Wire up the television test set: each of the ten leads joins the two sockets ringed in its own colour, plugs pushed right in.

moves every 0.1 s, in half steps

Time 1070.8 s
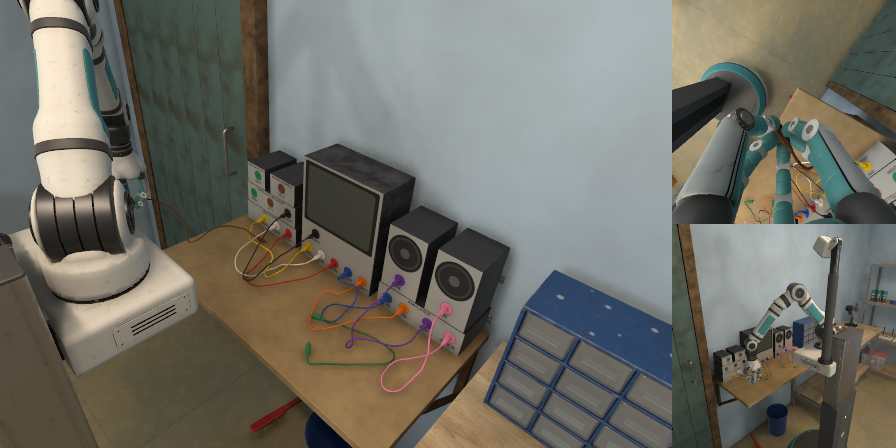C533 R371658507500600500593500537019t500479646i509497646m509512645r489514645l487496646e396522440

R490486490500498500500
R485478484
R481470480500494500500
R476468478500492500500
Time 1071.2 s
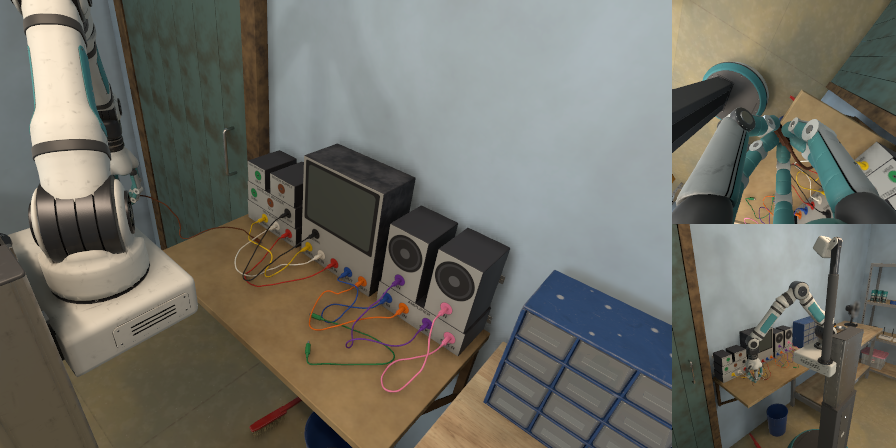C533 R368653504500600500592500540019t500479646i509497646m509512645r489514645l487496646e395520437

R474470475500488500500
R475472474500486500500
R474474473500486500500
R474476470500488500500
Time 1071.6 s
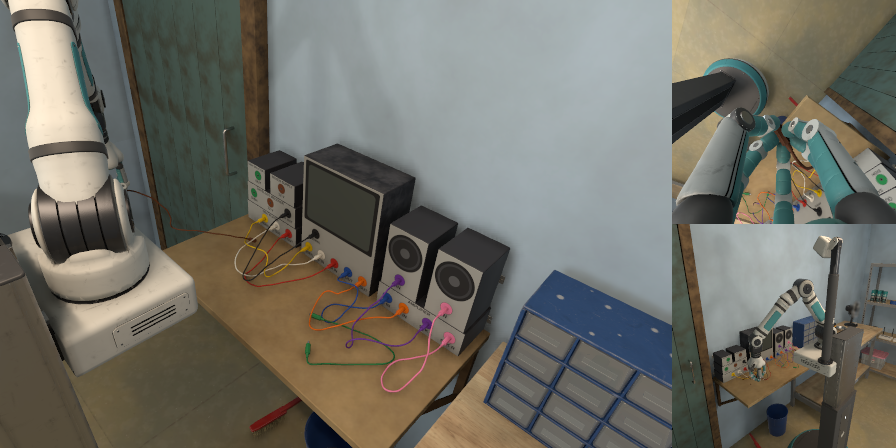C533 R362648499500600500587499549019t500479646i509497646m509512645r489514645l487496646e394516431

R474478470500490500500
R475482471500494500500t499521488i474504481m481485485r517481484l530506478
R479484476
R485488478
